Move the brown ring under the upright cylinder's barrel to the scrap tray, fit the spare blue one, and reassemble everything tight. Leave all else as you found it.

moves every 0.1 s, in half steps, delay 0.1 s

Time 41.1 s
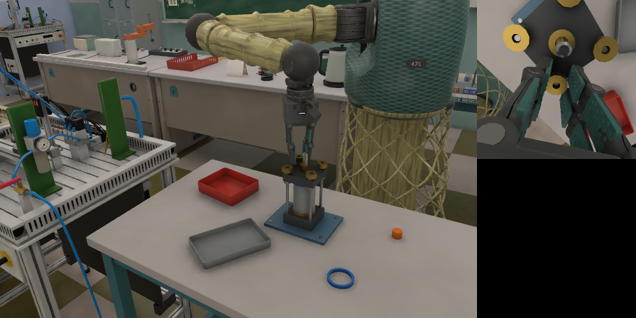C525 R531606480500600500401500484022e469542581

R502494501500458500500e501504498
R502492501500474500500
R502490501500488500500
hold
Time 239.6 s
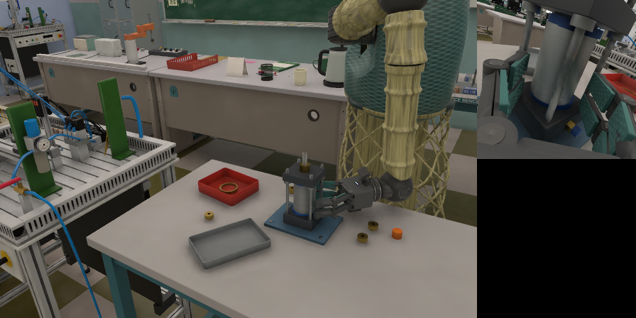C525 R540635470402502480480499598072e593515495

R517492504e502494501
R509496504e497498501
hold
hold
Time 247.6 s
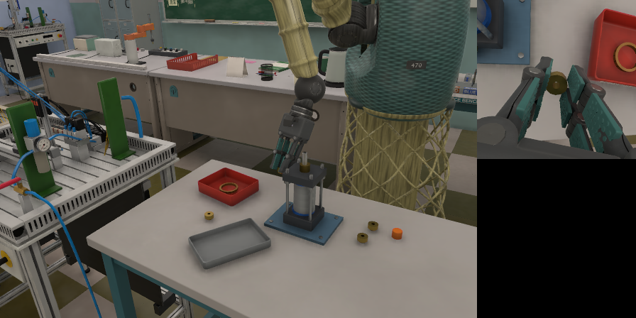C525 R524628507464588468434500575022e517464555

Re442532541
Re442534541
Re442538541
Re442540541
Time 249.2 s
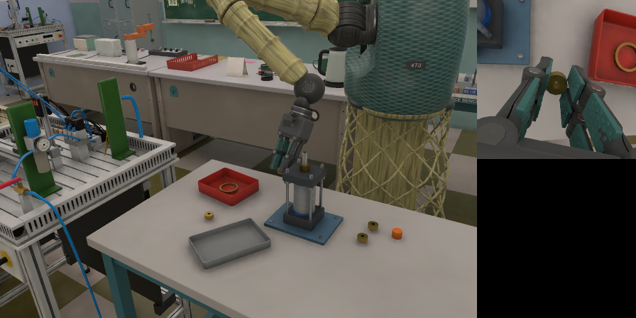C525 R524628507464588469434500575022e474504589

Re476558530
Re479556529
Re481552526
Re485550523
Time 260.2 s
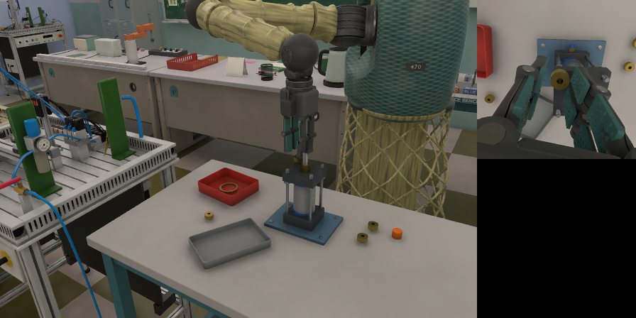C525 R531602482500600500579500438031e470527583

R502500501500398500500
R502498501500396500500e498504503
R502498501500398500500
R500500500500396500500e498510499
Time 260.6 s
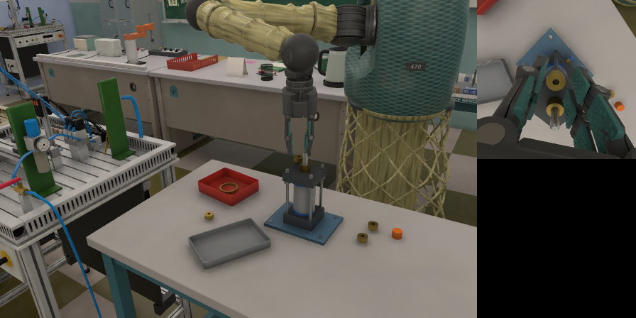C525 R531602482500600500600500501031e470528583

R501500498500396500500
R502500501500398500500
R502498501500396500500e499506502
R502498501500398500500
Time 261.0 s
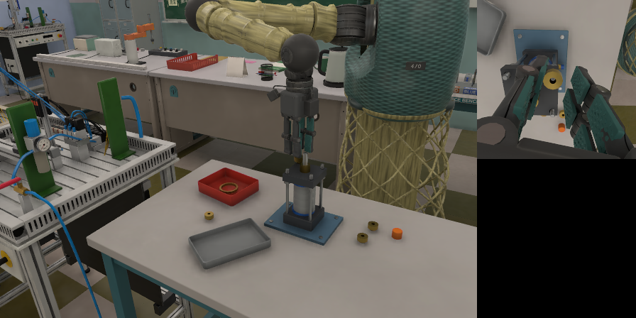C525 R531602482500600500563500578031e470529583

R500500500500396500500
R501498498498396499500e499506502
R503500499500398500500
R502500501500398500500
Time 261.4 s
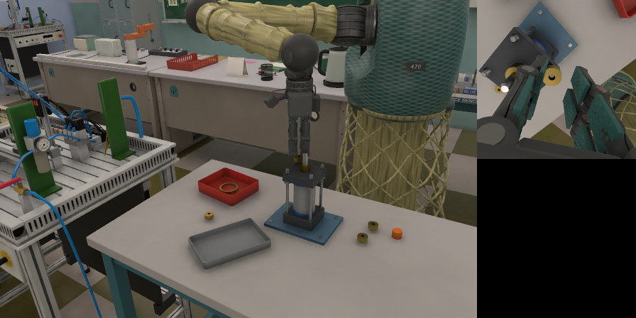C525 R531602482500600500491500600031e470530583

R502500501500396500500e498504503
R502498501500398500500
R500500500500396500500e498510499
R502500497500396500500
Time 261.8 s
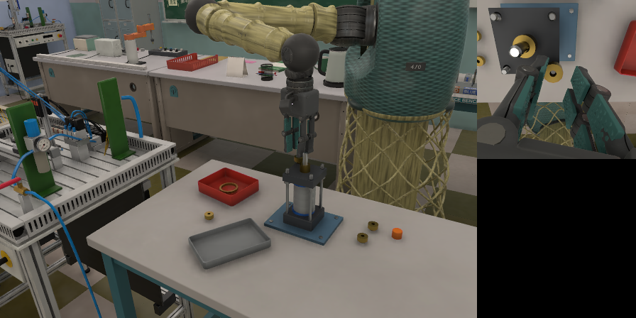C525 R531601482500600500430500571031e470530583

R503500495500396500500
R502502494500396500500e502506494
R503504492500396500500
R502514494501414498500
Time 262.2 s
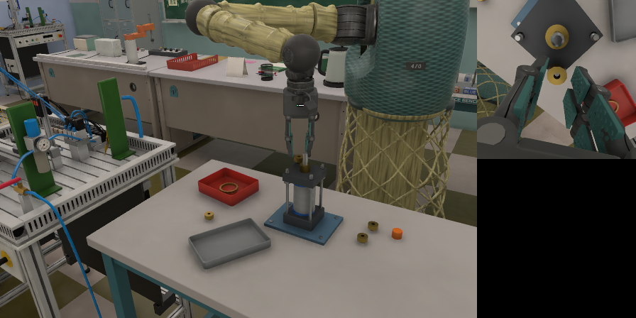C525 R531602481500600500400500501031e470531582

R502522497501440498500
R503522499498466499500
R502512501497486501479e499512502
R502504501500498500500
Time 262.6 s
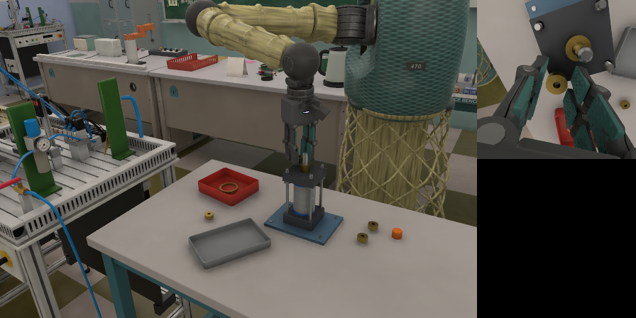C525 R531606480500600500407500462031e470533581

hold
R503500499
hold
hold
hold
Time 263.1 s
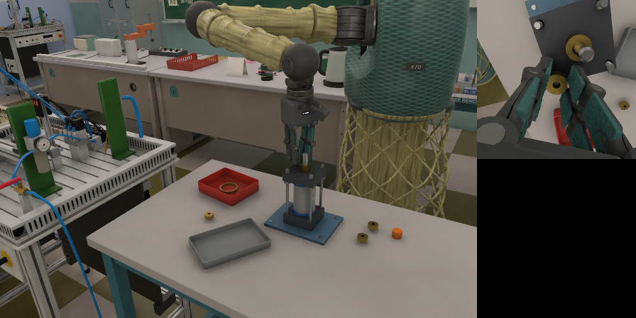C525 R531607480500600500407500462022e470533581

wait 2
R503500499500530500500
R503500499500562500500
R503500499500582500500e499500502
R503500499500594500500
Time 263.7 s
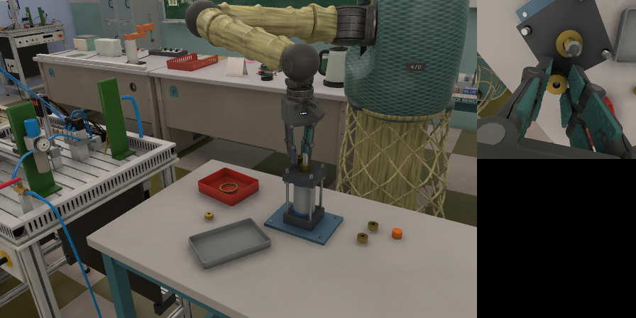C525 R531607480500600500400500500022e470533581

R503500499500600500500e501498498
R503500499500602500500
R503500499500602500500e501500498
R503500499502608501500
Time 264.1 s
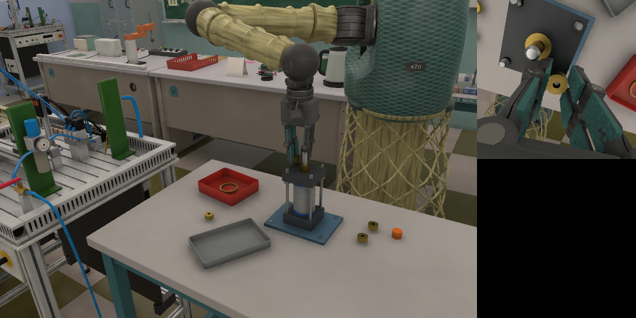C525 R531607480500600500427500569022e470532581

R503500499500602500500e501498498
R503500499500600500500
R501500498501600498500e502498497
R503500499500602500500
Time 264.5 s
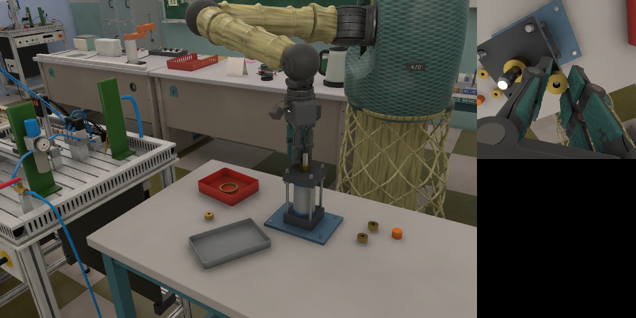C525 R531607480500600500486500599022e470532581

R503500499501602498500e501498498
R503500499501602498500
R503500499501600498500e501504496
R503500499501600498500
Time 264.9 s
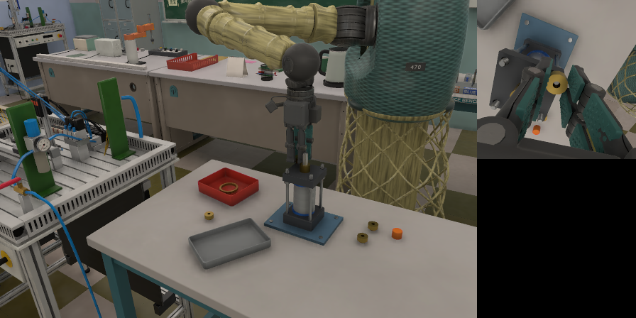C525 R531607480500600500557501582022e470530581

R501500498501608498500
R503500499500606500500e502500497
R503500499500600500500
R503500499500600500500
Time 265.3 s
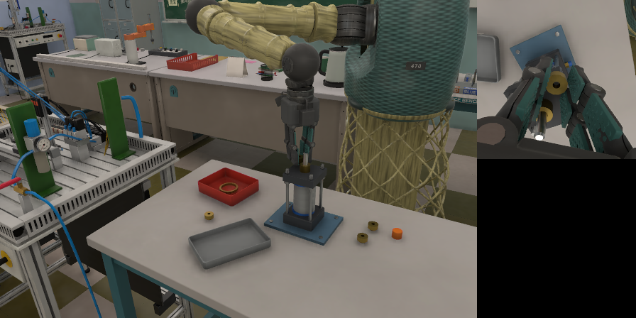C525 R531607480500600500598500518022e470530581

R503500499500600500500e501500498
R503500499500602500500
R503500499500602500500
R503500499500602500500e501498498
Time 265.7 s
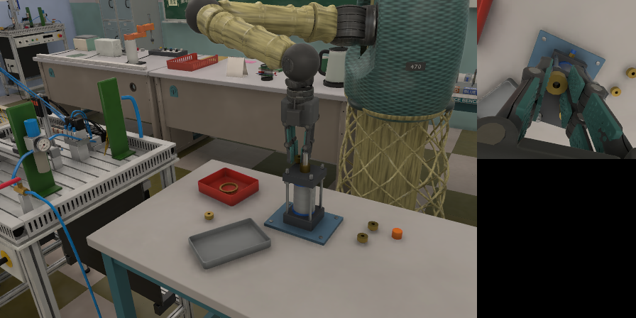C525 R531607480500600500585500447022e470530581

R501500498500608500500
R501500498500604500500e501498498
R501500498500602500500
R503500499500592500500e501498498
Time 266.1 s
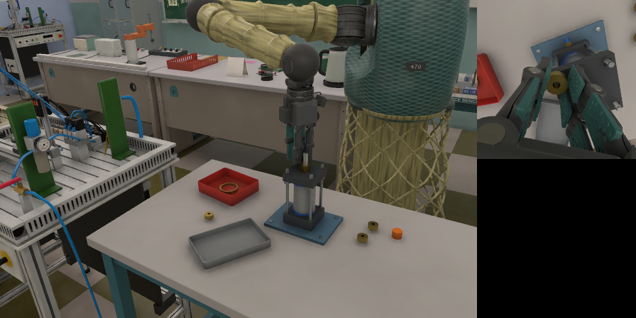C525 R531607480500600500513500401022e471528581

R503500499500576500500
R503500499500550500500
R503500499500522500500
hold
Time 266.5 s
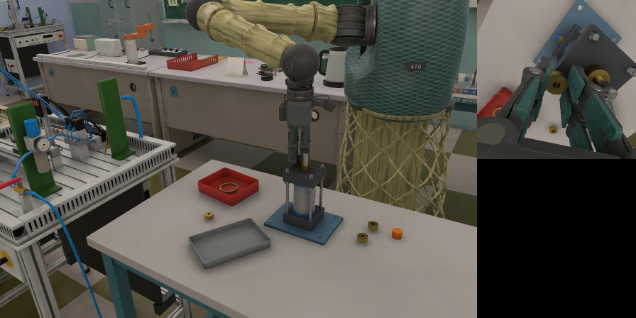C525 R531607480500600500475500403022e471528581

hold
hold
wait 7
R503500499500498500510
R503500499500498500509
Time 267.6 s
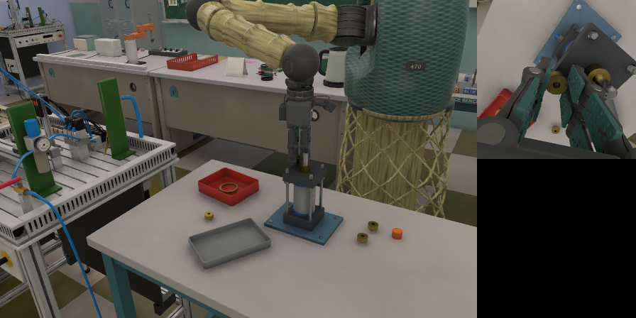C525 R531607480500600500474500403022e471527581

hold
R500500500
R500496500
R500484500500494500500
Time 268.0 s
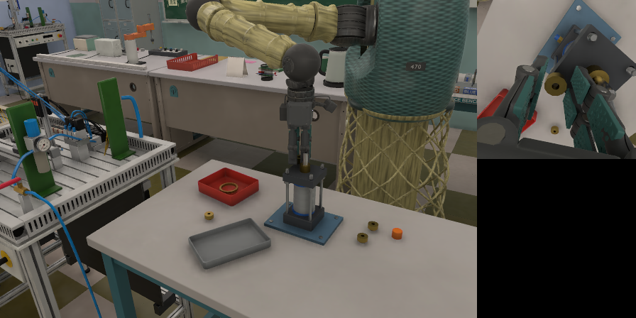C525 R532607480500600500475500403031e471527581

R502474501500484500500
R501476506500462500500e498502506
R500484507500440500500e496504509
R497492508500418500500e497506508
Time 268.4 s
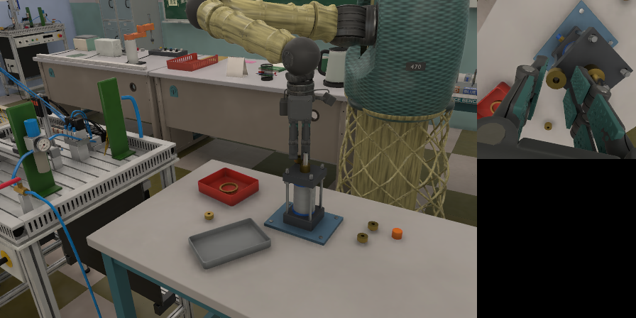C525 R531603481500600500495500400031e470527582

R500496507500404500500e498504506
R502500504500396500500
R502498501500396500500e499508497
R503498499500396500500
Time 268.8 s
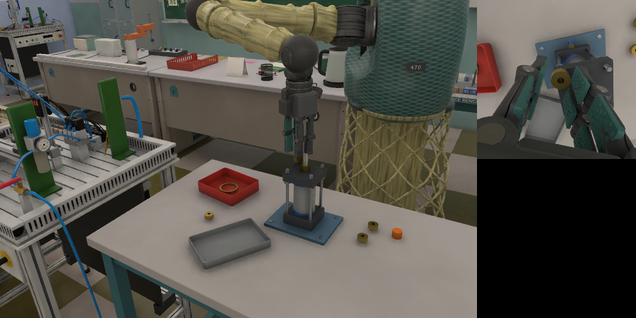C525 R531602482500600500562499422031e470528583

R502502501500398500500
R502500501500398500500e499504502
R502498501500396500500
R500500500500396500500e499510497
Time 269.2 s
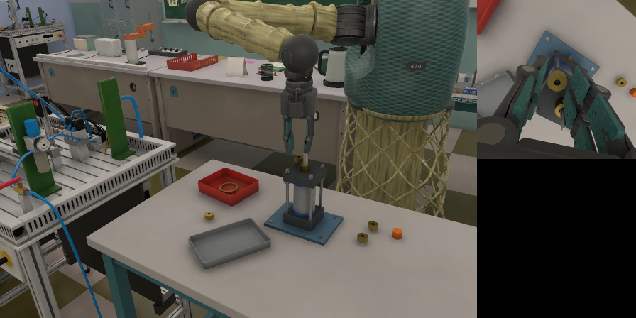C525 R531602482500600500598500478031e470529583

R500500500500396500500
R500500500500398500500
R503498499500398500500e499502502
R503498499500398500500
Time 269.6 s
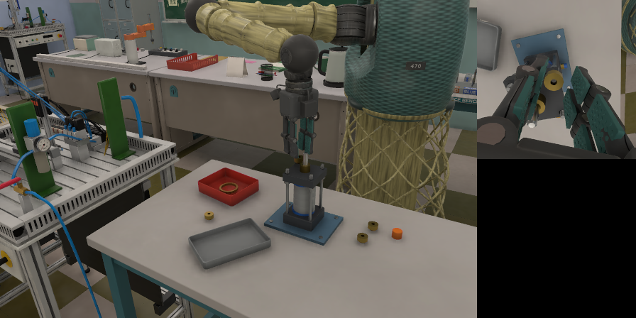C525 R531602482500600500579500561031e470530583

R502500501500396500500e498506503
R502498501498398499500
R502500501498398499500e499508502
R501500498500398500500
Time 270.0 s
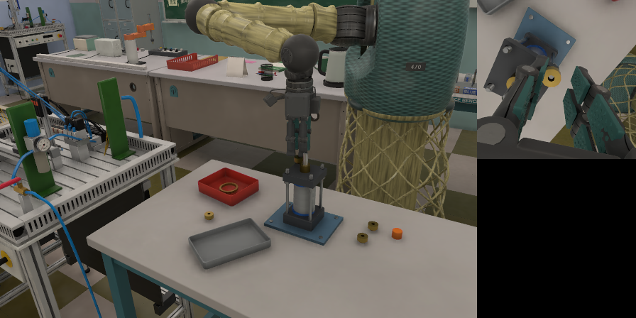C525 R531602482501600500514500599031e470531583

R501500498500396500500e501508496
R501498498500398500500
R501500503500398500500
R502500501498396499500e500506500
